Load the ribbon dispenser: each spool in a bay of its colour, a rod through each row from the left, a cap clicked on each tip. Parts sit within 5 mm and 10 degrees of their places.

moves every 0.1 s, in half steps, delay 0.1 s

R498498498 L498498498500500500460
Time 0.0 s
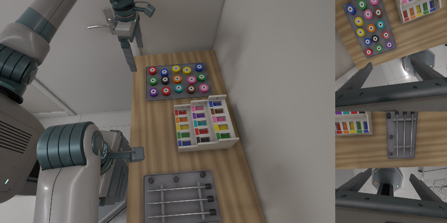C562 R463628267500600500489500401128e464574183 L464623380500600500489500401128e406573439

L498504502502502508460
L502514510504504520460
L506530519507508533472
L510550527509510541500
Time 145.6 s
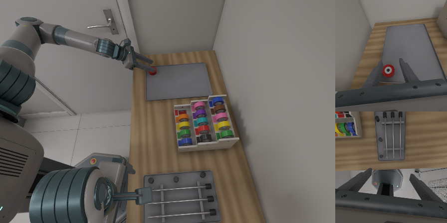C562 R467628250500600500489500401128e468573166 L473674418572565524530501405054e342618416

L488526519500464498500
L494514509500478498500
hold
hold
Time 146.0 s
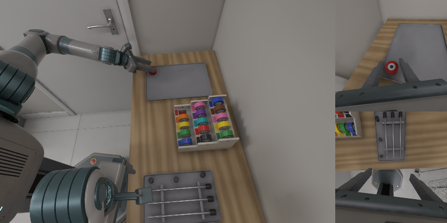C562 R467628250500600500489500401128e468573166 L472678420568564535545501411054e343626413

hold
L497510496
L497524496
L497536496
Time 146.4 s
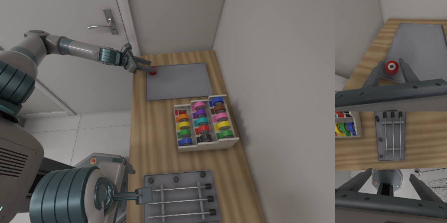C562 R467628250500600500489500401128e468573166 L472679420568564535545500411054e343627413

L498536498
L498536498
L500530498
L500522498
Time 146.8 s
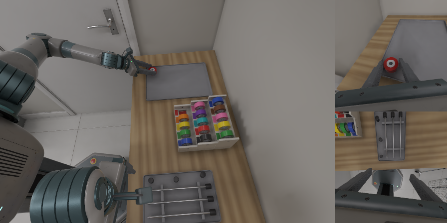C562 R467628250500600500489500401128e468573166 L472685420568564535545500411054e343630412

L498510498
hold
hold
hold
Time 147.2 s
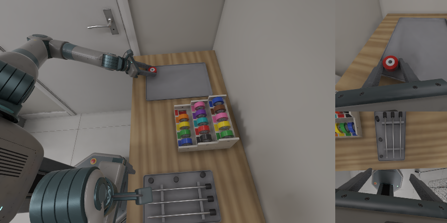C562 R467628250500600500489500401128e468573166 L472687420569564535545500411054e343631412

L498500498498500500491
hold
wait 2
L501486496503502504500e510490510
L504462489506510511496e522462526
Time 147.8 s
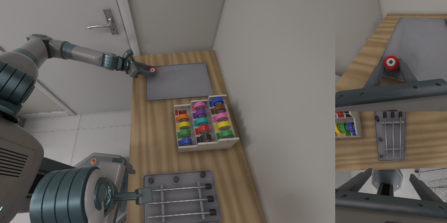C562 R467628250500600500489500401128e468573166 L472687420569564534545500411049e343630412

L510442480510518520500
L512436471516526527500
L517440464519530533500
L520446457519532535500
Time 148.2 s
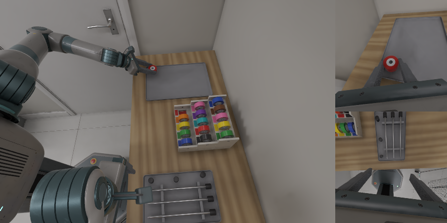C562 R467628250500600500489500401128e468573166 L474679417565569532535509407049e350618419

L524446450519534535500
L527448443520534537500
L530448439520534537500
L533448434520534537500
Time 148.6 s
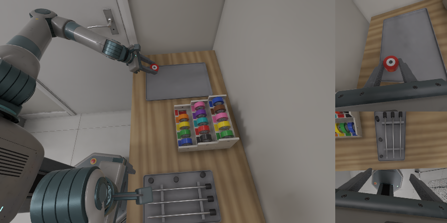C562 R467628250500600500489500401128e468573166 L478671410556578529514525404049e365605426

L535450432520534537500
L536450427519534535500
L536452425519534535500
L537454421519534535500
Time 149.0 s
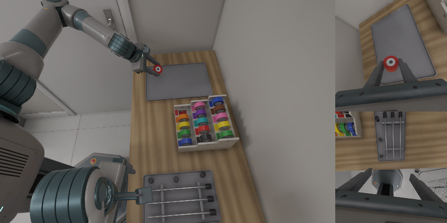C562 R467628250500600500489500401128e468573166 L484663399545585528490536407049e386596428

L541458420520534537500
L540460418520534537500
L542464418520534537500e655428462
L542468416519534535500e657428447
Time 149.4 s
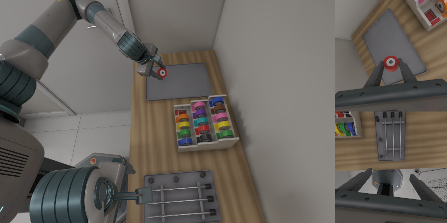C562 R467628250500600500489500401128e468573166 L490657387533589530466541416049e410586424

L542470418521534534500
L540476418519534535500
L539480421519534535500
L539486421519534535500
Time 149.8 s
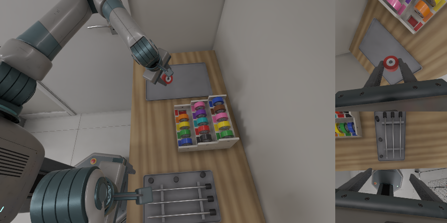C562 R467628250500600500489500401128e468573166 L497653374522591535443541429049e433576414

L537492423519534535500
L538498425519534535500
L534506430519534535500
L533512432519534535500
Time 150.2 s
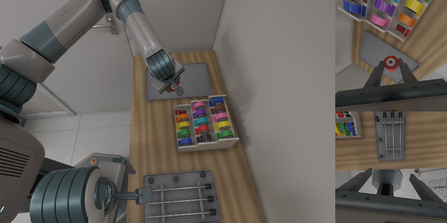C562 R467628250500600500489500401128e468572166 L503652362511590542424535446049e452570400

L530518437519534535500
L527526441519534535500e589496398
L524534448519536535500
L521542455519536535500
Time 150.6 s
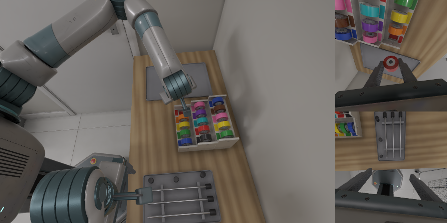C562 R467628250500600500489500401128e468572166 L508656352502586551409523465049e466569384

L519550461519534535500
L514558469519534535500
L510564478518530529500
L505566485513522522500
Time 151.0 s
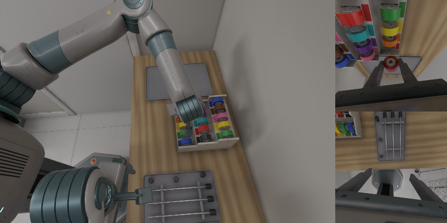C562 R467628250500600500489500401128e468572166 L511664346496580560401507485049e476574370

L502554489507514513500
L499534494503506505500
hold
L498502498
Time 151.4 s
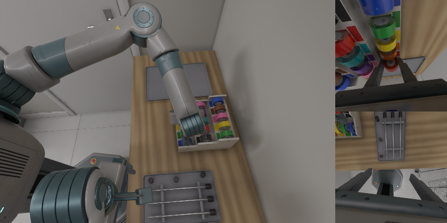C562 R467628250500600500489500401128e468572166 L512673344495577564400500493049e479579366

hold
hold
L500498500
L503500504
L503504505
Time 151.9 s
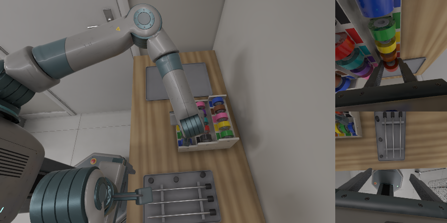C562 R467628250500600500489500401128e468572166 L512673344495577564400500493049e479579366

L503508505
L500512502
L500512500
L498512498
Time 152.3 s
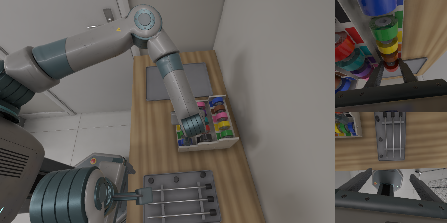C562 R467628250500600500489500401128e468572166 L513675345495577564400500493049e479580366

L498512498
L498510498
hold
L498502498
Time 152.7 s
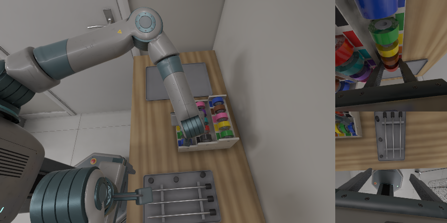C562 R467628250500600500489500401128e468572166 L513677345495577564400500493049e479581365

hold
hold
hold
R496492501507510496500 L498498498500500500510
R494486501516520490460 L498490498500500500506
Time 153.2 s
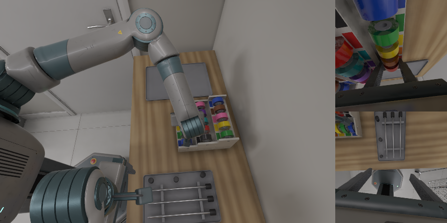C562 R467628250500600500489500401128e468572166 L513677345495577564400500493049e479582365

R493482504524530487460 L501454494e499472496
R493480506527534484460 L503410485500496498500e495446497
R491482508529536484460 L504380471494484493500e493434497
R490482510529538484463 L508372458489472488500e491430496
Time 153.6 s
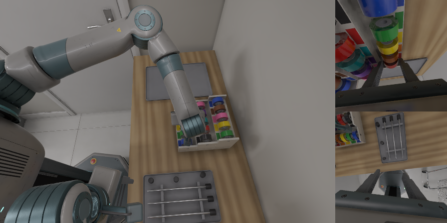C562 R467625251508599511474513404058e465572159 L513670344495577564400500492055e478575366

R488484511529538484500 L511384447486462482500e496444489
R490486512530538486500 L517400435484456481500e501454477
R490490510528536486500 L521422422484454481500
R491492508526532486500 L523440412484454481479
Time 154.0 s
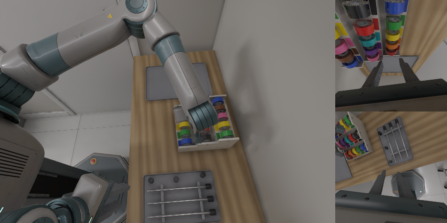C562 R465623252520595524457530415036e463573153 L515652336490582556404508472055e477566364

R493494506518522490500 L525460403484456481500
L528476396484456481500
L531492392484456481500
L532506387484454481500e526512429
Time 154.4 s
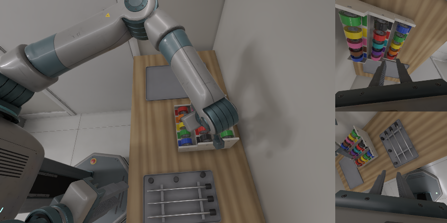C562 R465622253529591530449541424036e462574152 L520646320486588545416513448034e480566356

L533518385483454479500e526516427
L533530381483454479500e524522428
L533540381483456479500
L533548383481456479500
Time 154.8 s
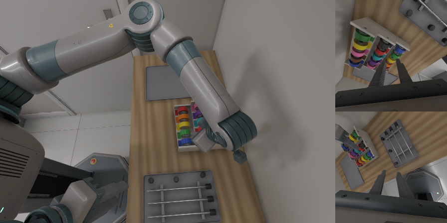C562 R465622253529591530449541424036e462574152 L525649302486593534433516427034e484568344

L531554385481456479500
L530558390481456479500
L529562394483456479500e514540440
L528564400483456479500
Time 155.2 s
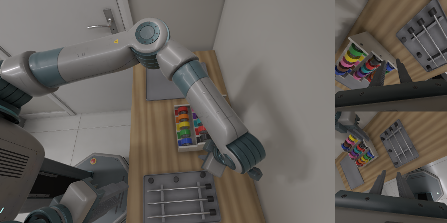C562 R465622253528591530449541424036e462574152 L531657284489597522455515412034e487575335

L526564407483454479500
L524564417481454479500
L520562428481454479500
L516558439481456479500
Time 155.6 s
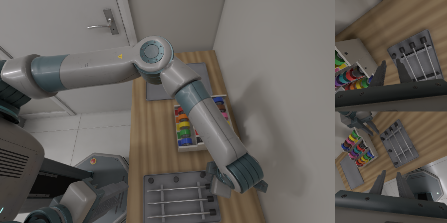C562 R465622253529591530449541424036e462574152 L535668269496599511480510403034e488581328

L513554452483458479500
L509546463484462481500
L504532479489474486500
hold
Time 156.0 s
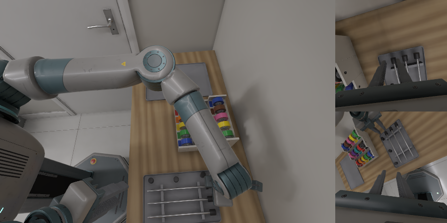C562 R465622253528591530449541424036e462574152 L537677261505600502503502400034e489586329

L500504498
hold
hold
hold
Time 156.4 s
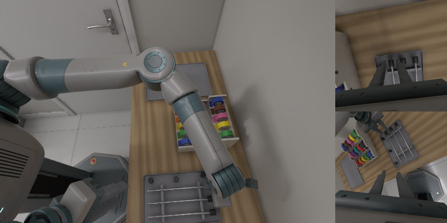C562 R465622253528591530449541424036e462574152 L537678261507600501507500400034e489586329

hold
hold
R496498501 L498498502
L499498504
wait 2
R496498503
hold
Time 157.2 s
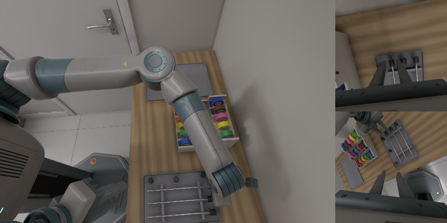C562 R464622253528591530449541424036e462574152 L538678261507600501507500400034e489586330

hold
L496510499
L493522497e501512487
L493530495
L493532497
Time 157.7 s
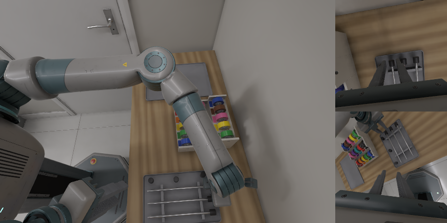C562 R464622253529591530449541424036e462574152 L537680261507600501507500400034e489587329

L496530499
L496526501
L498518500
hold
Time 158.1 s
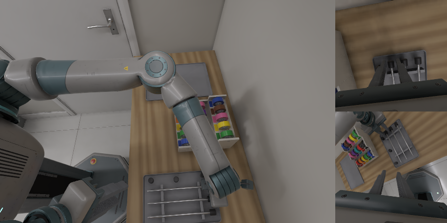C562 R464622253528591530449541424036e462574152 L537685261507600501507500400034e489590328

hold
hold
L498498500500498500466
hold
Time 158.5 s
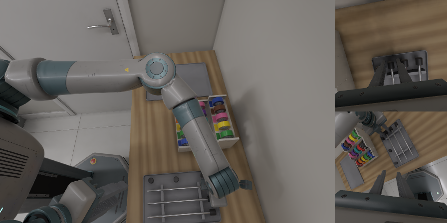C562 R464622253528591530449541424036e462574152 L537686260507600501507500400034e489590328

hold
hold
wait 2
L496472501
L495444505
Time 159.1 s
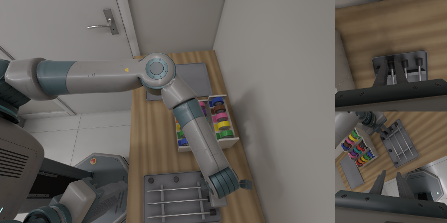C562 R464622253528591530449541424036e462574152 L537686261507600501507500400020e489590328

L486416519500494500500
L472404541500486500500e492438551
L457412568500474500500e485434577
L445426589498462502500e479440594
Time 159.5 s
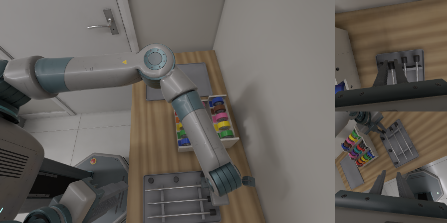C562 R464622253528591530449541424036e462574152 L535674264508600501511500401020e488581336

R498498500 L434442608498454502500e471448608
L428452617498452502500
L423458622500454502500
L422464624500458502500
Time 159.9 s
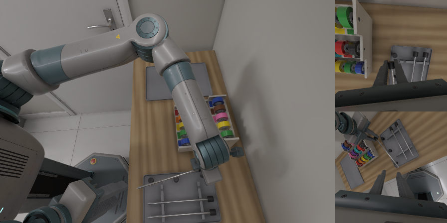C562 R464622253528591530449541424036e462574152 L525665280507600502535499406020e482573355

L422466626500460502500
L424468628500462502500e436478617
L427472630500462502500e430480615
L429472631500464502500
